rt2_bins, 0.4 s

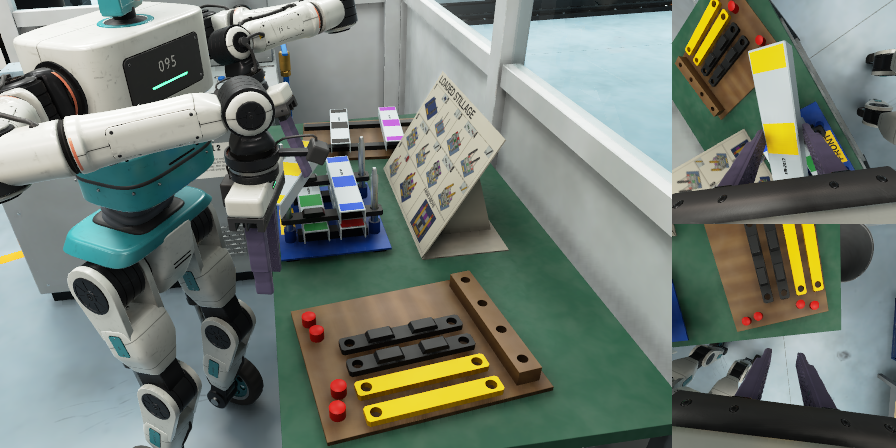R 501 -259 1037, 0 0 -100, 32 -95 0, 41. L 372 32 1035, 33 6 -94, -93 -16 -34, 61. Base. Camera 883 -788 1539, -38 75 -55, 90 43 -4

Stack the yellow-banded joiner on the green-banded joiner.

0 128 128 128 128 128 128 173 127 129 128 128 128 128 152 128 128 172
